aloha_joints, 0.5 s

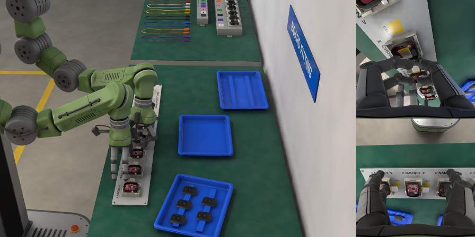R joints -13 -23 68 67 117 148 37, 450 -124 848, 1 -5 -100, -8 100 -5, 126, tips 18 -74 147, 18 74 147, -18 75 146, -18 -74 147. L joints -17 -4 52 61 142 137 -46, 485 11 826, -6 -22 -97, 96 -28 1, 0, tips 0 0 147, 18 -11 108, -18 -11 108, -18 12 108. Torso joints 678. Base. Camera 776 -1388 1883, -9 83 -55, 99 11 0
[-0.305, -0.068, 0.901, 1.059, 2.478, 2.389, -0.810, 0.00, 0.000, 0.000, 0.147, 0.018, -0.011, 0.108, -0.018, -0.011, 0.108, -0.018, 0.012, 0.108, -0.230, -0.396, 1.189, 1.170, 2.044, 2.576, 0.654, 1.00, 0.018, -0.074, 0.147, 0.018, 0.074, 0.147, -0.018, 0.075, 0.146, -0.018, -0.074, 0.147, 0.678, 0.000, 0.000, 0.000]

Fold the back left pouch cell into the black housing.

[-0.322, -0.073, 0.947, 1.051, 2.437, 2.448, -0.830, 0.00, 0.000, 0.000, 0.147, 0.018, -0.011, 0.108, -0.018, -0.011, 0.108, -0.018, 0.012, 0.108, -0.232, -0.393, 1.183, 1.168, 2.043, 2.571, 0.658, 1.00, 0.018, -0.074, 0.147, 0.018, 0.074, 0.147, -0.018, 0.074, 0.147, -0.018, -0.074, 0.147, 0.677, 0.000, 0.000, 0.000]
